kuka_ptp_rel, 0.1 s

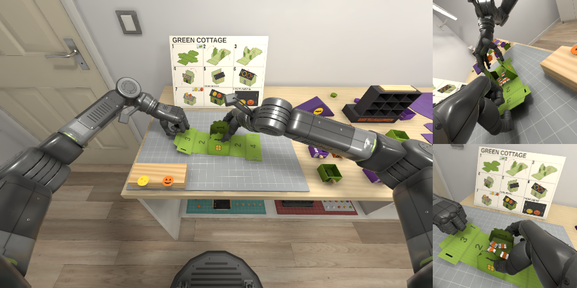R joints 76 38 -74 113 45 -67 93, 514 -29 87, 5 50 -86, 99 -10 0, 72, tips 15 13 125, 21 99 125, 4 100 125, -13 108 121, -28 92 108. L joints 70 35 -59 69 113 -78 -70, 539 132 44, -2 -23 -97, 9 97 -23, 1, tips 17 -23 107, 20 -35 72, 6 -43 75, -10 -40 66, -21 -39 60. Torso joints 257. Base. Head 0 45. Camera 109 1 492, 65 0 -76, 0 -100 0

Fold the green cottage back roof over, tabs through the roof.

R: GRIP(57.4)
L: PTP_REL {A1 -1.10, A2 -0.36, A3 2.02, A4 -0.69, A5 2.68, A6 -0.02, A7 -1.11}
L: GRIP(0.1)
